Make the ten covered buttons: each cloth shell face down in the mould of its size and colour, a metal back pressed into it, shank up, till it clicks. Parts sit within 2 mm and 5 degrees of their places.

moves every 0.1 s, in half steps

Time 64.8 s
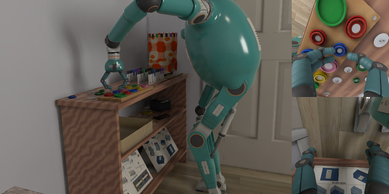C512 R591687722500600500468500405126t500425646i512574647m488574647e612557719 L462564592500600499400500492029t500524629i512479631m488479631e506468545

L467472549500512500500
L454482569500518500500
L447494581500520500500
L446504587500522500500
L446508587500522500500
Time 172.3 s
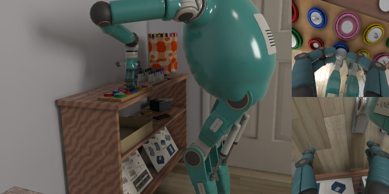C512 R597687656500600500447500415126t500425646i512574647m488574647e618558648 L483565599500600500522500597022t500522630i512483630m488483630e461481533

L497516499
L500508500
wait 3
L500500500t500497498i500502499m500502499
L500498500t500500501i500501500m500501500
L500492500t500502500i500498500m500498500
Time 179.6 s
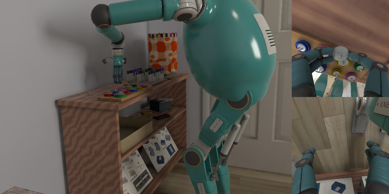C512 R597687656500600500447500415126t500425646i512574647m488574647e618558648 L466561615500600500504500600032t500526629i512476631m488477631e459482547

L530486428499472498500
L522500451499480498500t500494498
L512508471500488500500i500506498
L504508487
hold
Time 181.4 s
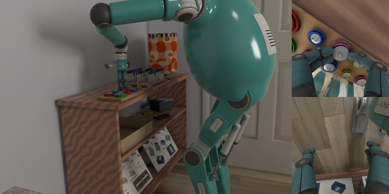C512 R597687656500600500447500415126t500425646i512574647m488574647e618558648 L470566605500600500491500600032t500526630i512477631m488477631e460482536

L501484484t500505499i500495500m500494500
L502486470i500495500m500495500
L505494466t500502500
L503504471
L501516484
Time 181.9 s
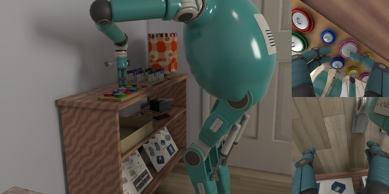C512 R597687656500600500447500415126t500425646i512574647m488574647e618558648 L471563599500600500490500600043t500531630i512471631m488471631e461479530

L501526493
L501536497
L502544495
L502542490
L502534486492498497500t500504509
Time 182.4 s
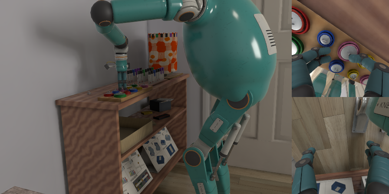C512 R598687656500600500447500415126t500425646i512574647m488574647e618558648 L470566600499600504491496600039t500527622i512471631m488471631e462481529

L502516486t500506511
L502498486t500506512
L501486488t500506511e498484505
L501480493
L499484498t500503504
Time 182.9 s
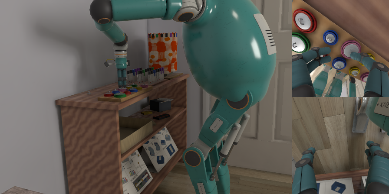C512 R597687656500600500447500415126t500425646i512574647m488574647e618558648 L471563598500600500490500600045t500533634i512471631m488471631e462478528

Lt500499498
L501498502t500497496
Lt500497495
L498498501t500498497i500504500m500504500
L488488504t500491498i500505500m500505500
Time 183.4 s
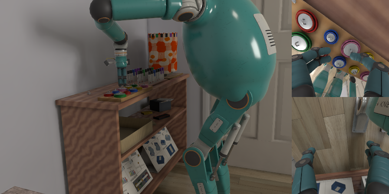C512 R597687656500600500447500415126t500425646i512574647m488574647e618557648 L470562598500600499490501600042t500531630i512471631m488472631e461477529

L475478508500496500500t500494500i500505500m500505500
L447484516500492500500t500495500i500505500m500505500
L424494523500490500500t500498500i500505500m500505500
L409504529500490500500i500505500
L403512530500488500500t500498500i500503500
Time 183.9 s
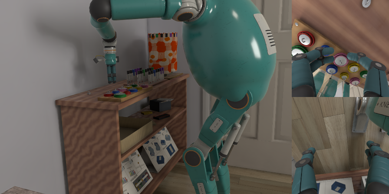C512 R597687656500600500447500415126t500425646i512574647m488574647e618557648 L455559603500600499483501599028t500524630i512479631m488479631e460477533

L401516531500486500500t500499500i500501500
L403518530501488502500t500499499i500502499m500502499
L413520527501490502500t500498500i500501500m500501500e494516555
L426522522501490502500t500499499i500502499m500502499
L447520516501492502500t500498500i500499500m500499500
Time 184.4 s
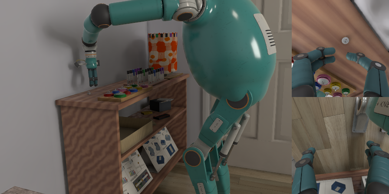C512 R597687656500600500447500415126t500425646i512574647m488574647e617557649 L430564611501600500472501596024t500522630i512481630m488481630e459482547

L471520508t500499500i500499500m500499500
L486512503499498503500
L496504500
hold
L500500500500500500500
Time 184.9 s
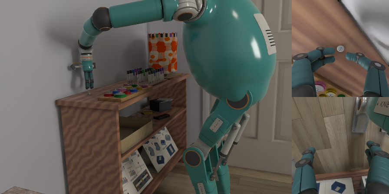C512 R597687656500600500447500415126t500425646i512574647m488574647e617557649 L426566612500600499470501596024t500521630i512480630m488480630e459485550

hold
L500504500
L500520500
L499534498
L499534498
L501522502
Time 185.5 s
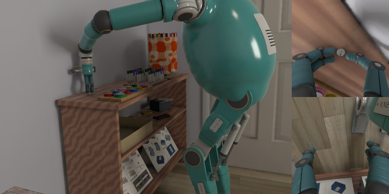C512 R597687656500600500447500415126t500425646i512574647m488574647e617557649 L426572612500600499471501596024t500521630i512480630m488480630e460488551

L500512500
hold
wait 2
Lt500495500i500505500m500505500
hold
hold
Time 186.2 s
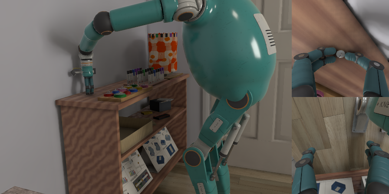C512 R597687656500600500447500415126t500425646i512574647m488574647e617557649 L426573612500600499471501596018t500518630i512483630m488483630e460489552

Lt500497500i500505500m500505500
Lt500497500i500505500m500505500
Lt500497500
L503500501t500500498i500500499m500500499
Lt500498497i500502498m500502498
